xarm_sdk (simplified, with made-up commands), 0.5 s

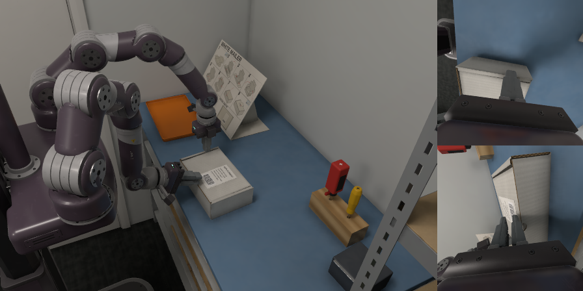R 410 -23 104, 91 0 -41, -41 1 -91, 12. L 518 123 92, 0 0 -100, 100 3 0, 0. Base. Camera 60 -840 956, 36 69 -63, 89 -46 1
right.set_servo_cartesian([409.8, -22.6, 104.4, -113.9, 0.4, -90.0])
right.set_gripper_position(112)
left.set_servo_cartesian([517.7, 122.9, 92.1, -179.7, 0.1, 91.7])
left.set_gripper_position(0)
base.move(0.0, 0.0, 0.0)

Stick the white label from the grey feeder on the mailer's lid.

right.set_servo_cartesian([398.3, -23.1, 107.8, -118.9, 0.3, -89.9])
left.set_servo_cartesian([516.2, 123.6, 84.4, -179.6, -0.3, 91.7])
base.move(-0.1, 0.0, 0.0)
